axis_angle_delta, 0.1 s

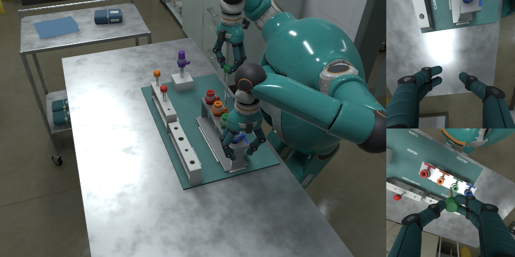R 330 54 341, 0 1 -100, -49 87 1, 17, tips 0 -17 145, 12 16 146, -12 18 147. L 401 338 251, 1 0 -100, -99 16 -1, 32, tips 0 25 145, 12 -24 147, -12 -24 146. Base. Camera 743 970 945, -23 -72 -65, -95 31 0

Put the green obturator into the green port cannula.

right position: 0.3 0.9 -0.4; rotation: 0.05 1.00 0.00 0.5; gripper: 0.2; thumb: 0.0 1.5 -0.6; index: 0.0 -1.1 -0.4; middle: 0.0 -1.2 -0.4
left gripper: 3.2; thumb: 0.0 0.0 0.0; index: 0.0 0.0 0.0; middle: 0.0 0.0 0.0
base: 0.0 0.0 0.0
